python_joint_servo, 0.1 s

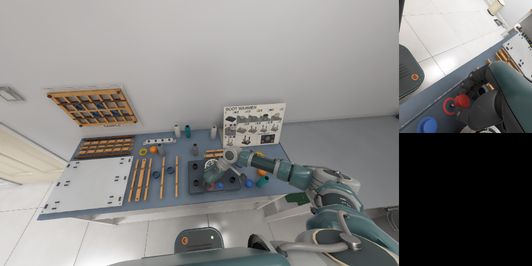R joints 35 48 -72 98 89 -60 -80, 351 -96 119, 0 0 -100, -42 91 0, 17, tips 15 31 124, 24 62 126, 7 63 125, -10 43 56, -22 41 51. Torso joints 902. Base. Camera 128 -12 837, 62 -6 -78, -9 -100 0
arm.servo_j([0.613, 0.837, -1.252, 1.714, 1.560, -1.044, -1.399])
arm.gripper.move(0.017)
arm.move_thumb(0.015, 0.031, 0.124)
arm.move_index(0.024, 0.062, 0.126)
arm.move_middle(0.007, 0.063, 0.125)
arm.move_ring(-0.010, 0.043, 0.056)
arm.move_little(-0.022, 0.041, 0.051)
torso.move(0.902)
base.move(0.000, 0.000, 0.000)

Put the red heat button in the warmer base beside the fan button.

arm.servo_j([0.637, 0.787, -1.267, 1.671, 1.566, -1.107, -1.476])
arm.gripper.move(0.002)
arm.move_thumb(0.016, 0.040, 0.122)
arm.move_index(0.023, 0.057, 0.124)
arm.move_middle(0.006, 0.059, 0.124)
arm.move_little(-0.021, 0.041, 0.050)
